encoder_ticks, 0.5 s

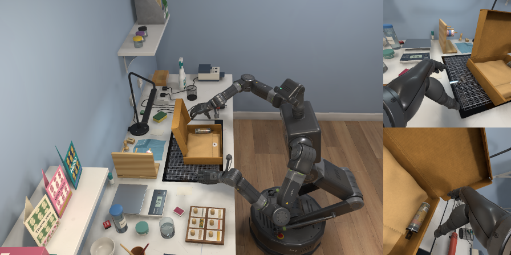R joints 107 45 -89 102 50 -84 46, 614 -254 152, 10 -38 -92, 99 8 8, 96, tips 15 -12 123, 21 106 124, 4 106 125, -13 107 122, -28 104 102. L joints 37 40 -4 113 64 -73 42, 545 218 117, 9 -67 -74, -100 -5 -8, 96, tips 15 12 123, 21 -106 124, 4 -106 125, -13 -107 122, -28 -104 102. Torso joints 168. Base. Camera 494 1442 1436, 8 -78 -63, -100 -7 -5
3266,2563,1032,3205,2613,1094,2572,96,15,-12,123,21,106,124,4,106,125,-13,107,122,-28,104,102,2468,2503,2004,3332,2777,1214,2522,96,15,12,123,21,-106,124,4,-106,125,-13,-107,122,-28,-104,102,168,0,0,2048

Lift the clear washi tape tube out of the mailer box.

3210,2563,995,3193,2586,1110,2578,96,15,-12,124,21,106,124,4,106,125,-13,107,122,-28,104,102,2470,2526,2031,3266,2880,1183,2466,96,15,12,123,21,-106,124,4,-106,125,-13,-107,122,-28,-104,102,169,0,0,2048
